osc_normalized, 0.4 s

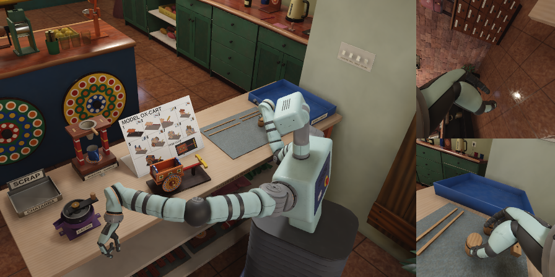R 429 -623 886, 45 -21 -87, -43 -90 0, 32, tips 12 8 105, 13 70 105, 5 37 63. L 500 627 996, -40 0 -92, -15 -99 7, 9, tips 12 -24 104, 13 -55 105, 6 -37 62. Base. Camera -123 1178 2088, 36 -71 -60, -88 -48 4

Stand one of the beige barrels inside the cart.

[0.023, -0.004, -0.070, 0.000, 0.000, 0.000, 0.19, 0.000, 0.000, 0.000, 0.000, 0.000, 0.000, 0.000, 0.000, 0.000, 0.000, 0.000, 0.000, 0.000, 0.000, 0.000, 0.77, 0.000, 0.000, 0.000, 0.000, 0.000, 0.000, 0.000, 0.000, 0.000, 0.000, 0.000, 0.000]
